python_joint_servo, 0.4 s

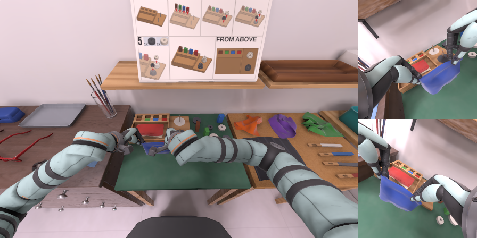R joints 63 25 -58 124 62 -118 134, 426 53 140, 3 33 -94, 100 1 4, 0, tips 13 37 105, 14 48 106, 6 37 55. L joints 29 51 -23 140 66 -97 98, 430 148 140, 4 -37 -93, -100 0 -4, 0, tips 4 -38 104, 16 -38 104, 5 -39 53. Torso joints 191. Base. Head 0 37. Camera 179 1 568, 67 0 -75, 0 -100 0
right.servo_j([1.104, 0.442, -1.018, 2.161, 1.085, -2.065, 2.336])
right.gripper.move(0.000)
right.move_thumb(0.013, 0.037, 0.105)
right.move_index(0.014, 0.048, 0.106)
right.move_middle(0.006, 0.037, 0.055)
left.servo_j([0.514, 0.891, -0.400, 2.440, 1.146, -1.698, 1.717])
left.gripper.move(0.000)
left.move_thumb(0.004, -0.038, 0.104)
left.move_index(0.016, -0.038, 0.104)
left.move_middle(0.005, -0.039, 0.053)
torso.move(0.191)
base.move(0.000, 0.000, 0.000)
head.move(-0.002, 0.650)

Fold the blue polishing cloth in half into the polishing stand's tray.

right.servo_j([1.163, 0.387, -1.019, 2.022, 1.017, -1.966, 2.256])
right.move_thumb(0.014, 0.055, 0.099)
right.move_index(0.016, 0.034, 0.101)
right.move_middle(0.006, 0.037, 0.053)
left.servo_j([0.499, 0.929, -0.320, 2.349, 1.158, -1.573, 1.576])
left.move_thumb(0.013, -0.053, 0.100)
left.move_index(0.017, -0.026, 0.098)
left.move_middle(0.005, -0.037, 0.053)
torso.move(0.190)
